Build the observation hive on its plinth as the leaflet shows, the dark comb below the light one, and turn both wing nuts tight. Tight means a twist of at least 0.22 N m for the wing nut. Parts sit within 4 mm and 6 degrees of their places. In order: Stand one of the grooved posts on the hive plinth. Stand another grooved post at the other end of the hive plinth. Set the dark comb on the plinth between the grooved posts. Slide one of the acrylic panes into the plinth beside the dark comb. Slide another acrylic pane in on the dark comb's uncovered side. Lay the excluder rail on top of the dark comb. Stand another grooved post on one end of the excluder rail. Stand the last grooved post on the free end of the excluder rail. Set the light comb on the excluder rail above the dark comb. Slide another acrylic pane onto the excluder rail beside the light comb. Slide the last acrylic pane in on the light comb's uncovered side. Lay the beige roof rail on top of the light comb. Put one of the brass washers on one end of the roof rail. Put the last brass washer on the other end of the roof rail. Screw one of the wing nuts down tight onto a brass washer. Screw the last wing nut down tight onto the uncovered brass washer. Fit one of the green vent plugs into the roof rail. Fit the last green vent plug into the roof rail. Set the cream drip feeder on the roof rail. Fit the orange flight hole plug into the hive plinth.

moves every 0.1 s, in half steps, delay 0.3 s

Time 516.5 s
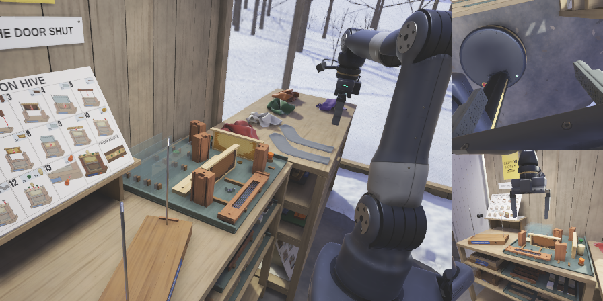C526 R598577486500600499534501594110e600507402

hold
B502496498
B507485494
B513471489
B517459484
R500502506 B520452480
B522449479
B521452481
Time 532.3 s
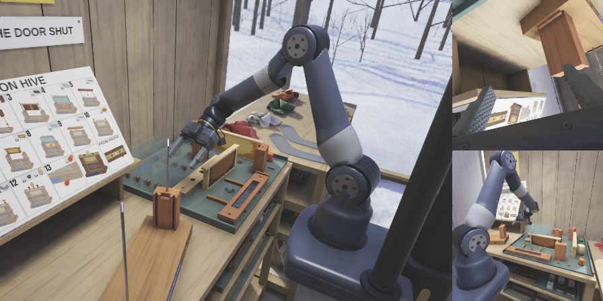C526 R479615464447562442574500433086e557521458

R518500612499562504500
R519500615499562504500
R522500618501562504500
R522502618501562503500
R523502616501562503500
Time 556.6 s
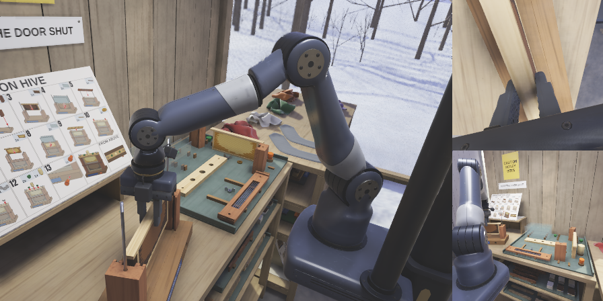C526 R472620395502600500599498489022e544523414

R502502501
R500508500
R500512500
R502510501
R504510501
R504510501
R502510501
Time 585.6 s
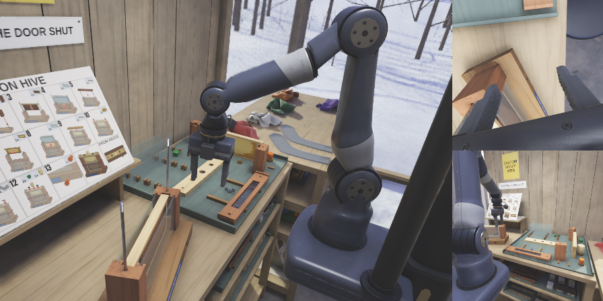C526 R505612434500600499596500473076e575508428

R567538604501510498500
R564544601503510499500
R561548593503510499500
R556548583503510499500
R538540560503508499500
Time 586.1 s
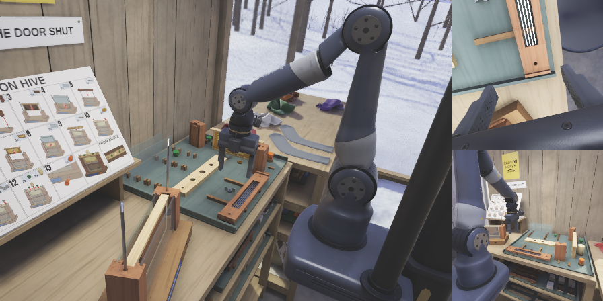C526 R523620462500600498593500463081e582507433

R524532536
R509518516503502499500
hold
hold
R500498500500500500500
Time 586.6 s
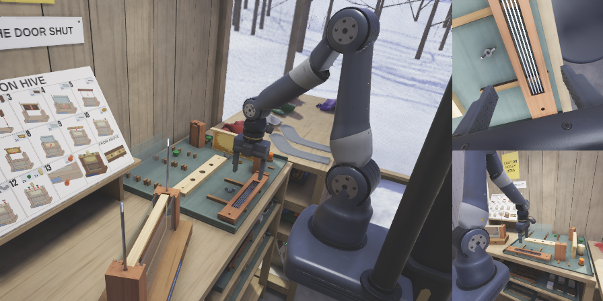C526 R534631478500600499590499457081e578509442

R500502500
R500516500
R502534501
R502558501
R500574500
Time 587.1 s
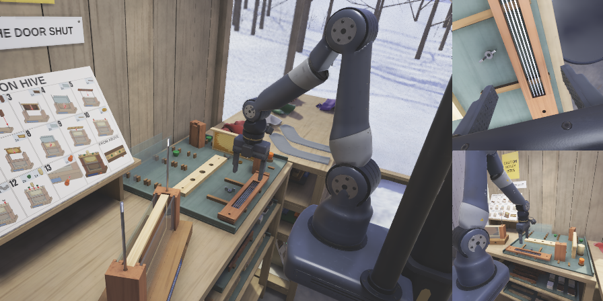C526 R534632478500600500590500456081e577509443

R500576500
R500568500
R502548501
R502528501
R502512501
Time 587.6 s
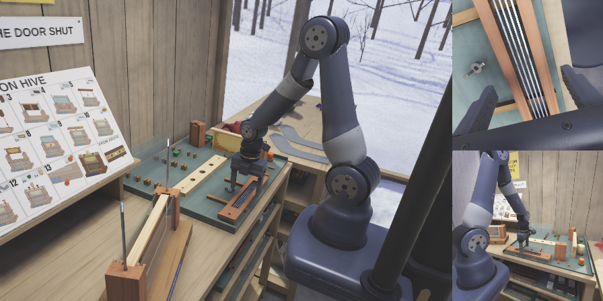C526 R534649478501600500590499456081e566515452

hold
hold
R501498498500500500460
R501498498500500500460
R500498500500500500460
R502500501500500500460
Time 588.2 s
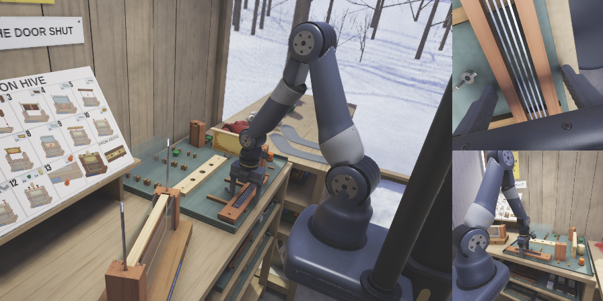C526 R534655478500600500590500456081e560519457

R502500501500500500460
R502500501500500500490
R502500501500500500490
R502500501500500500490
hold
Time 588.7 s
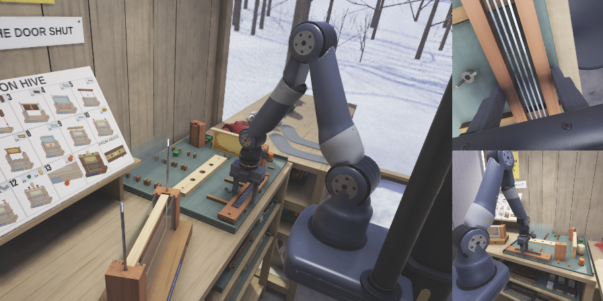C526 R534655478500600500590499456057e560519457

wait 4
R500500500
R499502497
hold
hold
hold
R502482501
R500460500
R498428495500498500500
R493400489500496500500
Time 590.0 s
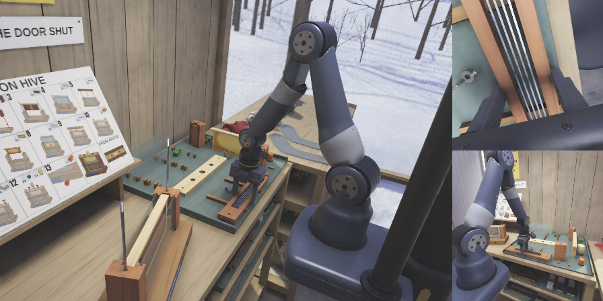C526 R534655478500600500590499456057e560519457

R484388473500494500500
R472386458500492500500
R460392444498492499500
R454400433498492499500
R446410424500492500500
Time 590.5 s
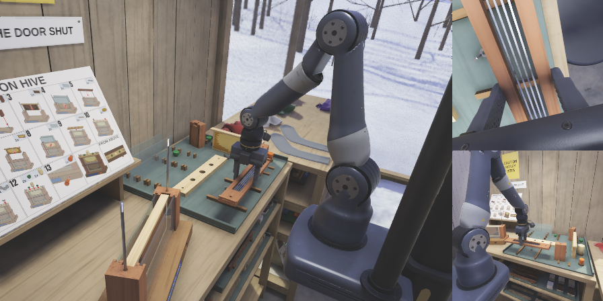C526 R532634475500600500591500459057e575510443

R444418419498492499500
R439422415498492499500
R437426412497492501500
R436432410497492501500
R435436407498492499500
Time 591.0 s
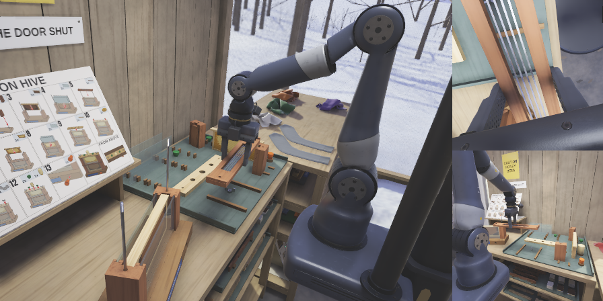C526 R519607457501600500594499466057e587506430

R432442404500490500500
R432448404499490502500
R431452402497490501500
R429456401498490499500
R427462398498490499500
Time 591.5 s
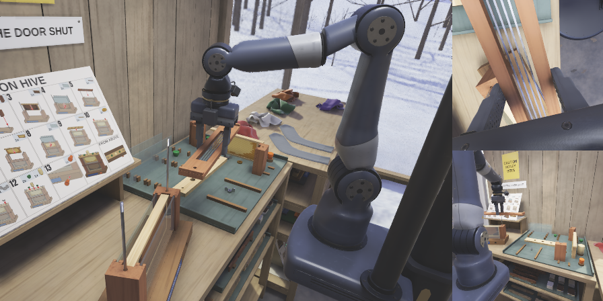C526 R501589432501600501596499473057e582507428

R429468399500488500500
R434472405499488502500
R442478416497490501500
R456488438
R473500461500496500500
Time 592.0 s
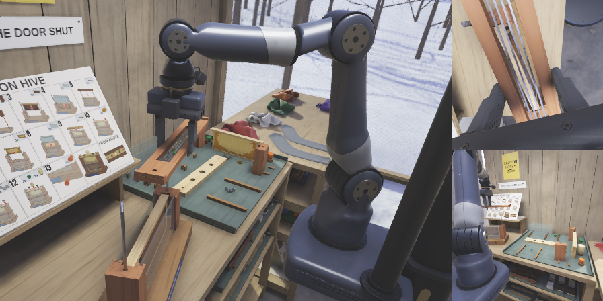C526 R481577404501600501599499483057e564512420

R489512483
R499520496
R504516501
hold
hold
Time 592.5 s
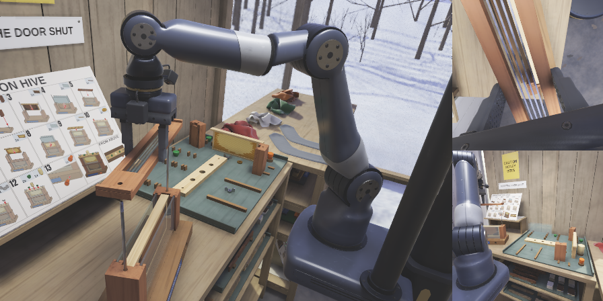C526 R471576389501600501599499489057e551519413

hold
hold
hold
R503496503
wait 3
R502504501500498500500
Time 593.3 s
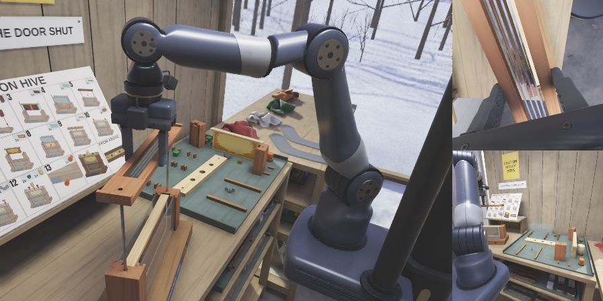C526 R471578389501600500599499489057e552518414

R501510503
R503512503
R504510501
R502508501
R502510501
R503510503
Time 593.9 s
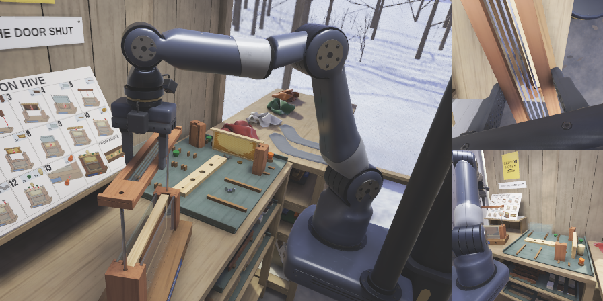C526 R471580389501600500599499490057e552518414

R503508503
R502504501
R502500501
hold
hold
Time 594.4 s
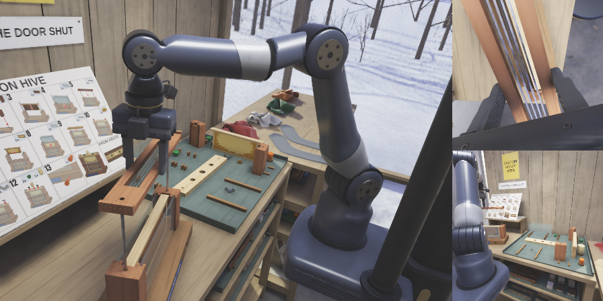C526 R471583389501600500599499490057e552518414

R502512501
R502530501
R502552501
R504570501
R503580503
R501582503
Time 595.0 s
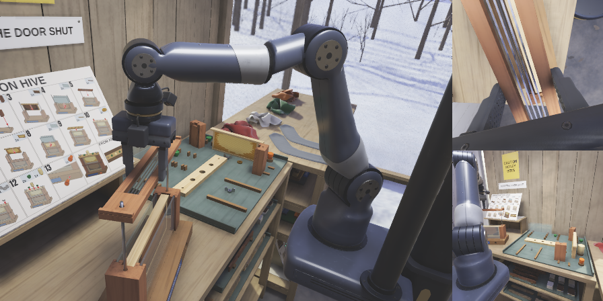C526 R471588389501600500599499490057e551519413

R502582501
R502578501
R504566501
R502548501
R502530501
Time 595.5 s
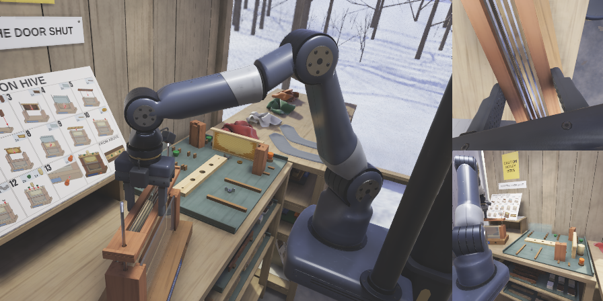C526 R471611389501600500599499490057e547521412

R502514501
R504504501
R503502503500500500515
hold
hold
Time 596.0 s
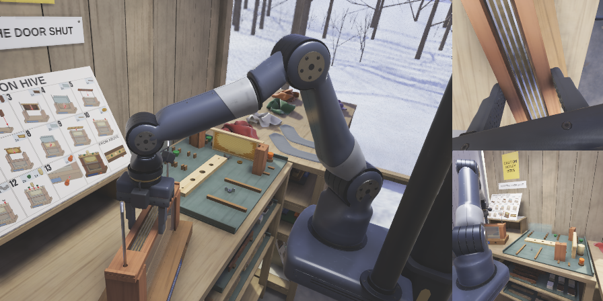C526 R471621389501600500599499490057e543524411

R502498501
hold
hold
R502480501
R502462501
R504454501
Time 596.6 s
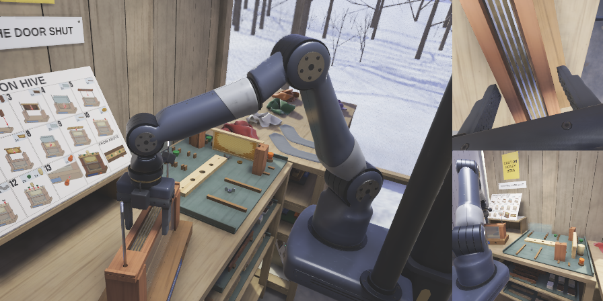C526 R471621389501600500599499490072e543524411

R505458504498498499500
R516470516498494499500
R531484532497490501514
R553494555497484501500
R572496572496478501500
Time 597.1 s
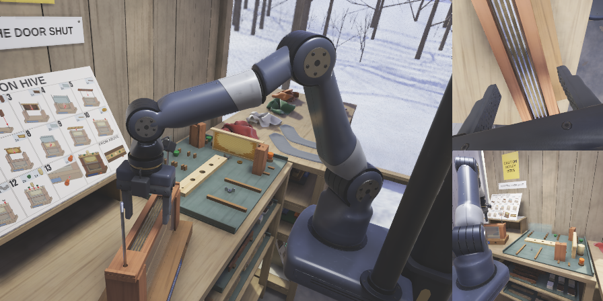C526 R471613389501600500600499490072e546522412

R585498585496476501500
R588500588496476499500
R589502590494474498500
R587502590494474498500
R591502591496474499500
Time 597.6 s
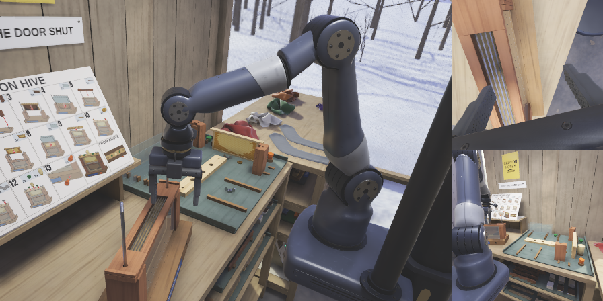C526 R487611405500600496600500507086e561513421

R589504590497474497500
R586504594497474497500
R580504598497474497500
R576504603497472497500
R569504607497472497500
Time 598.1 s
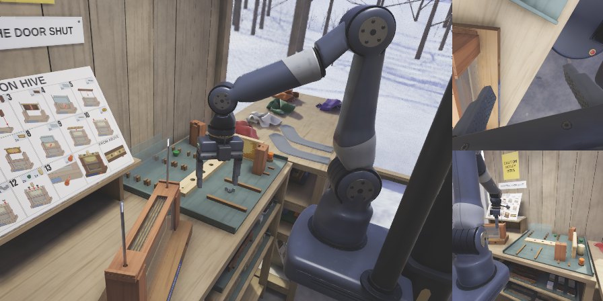C526 R511612430503600491595500531086e580507428

R561504610497474497500
R553504614498472495500
R545502620498472495500
R540504622498472495500
R535504624498472495500
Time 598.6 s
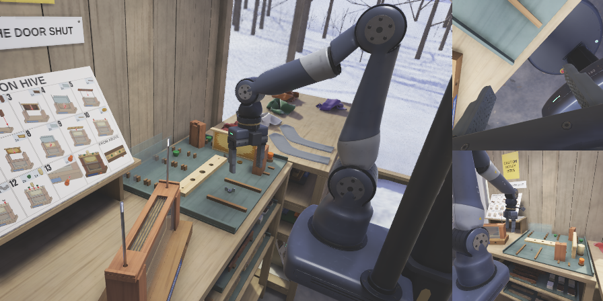C526 R531613457507599488584501554086e588506432

R530504627498474493500
R525504627498474493500
R524504625498472495500
R525506629499472496500
R525508627500472494500
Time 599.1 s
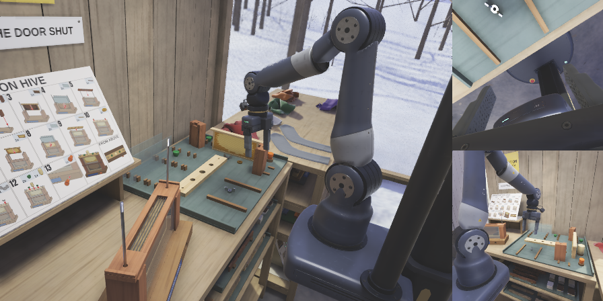C526 R542614490514598486567501574086e580509446

R526512619500474494500
R522514607499476496500
R517516578501482496500
R511518546501488496500
R504512520
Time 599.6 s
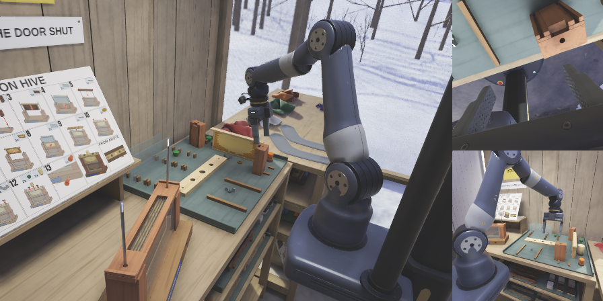C526 R549616523521597488546501589086e573518466

hold
hold
R500498500
R502502501
R503518499
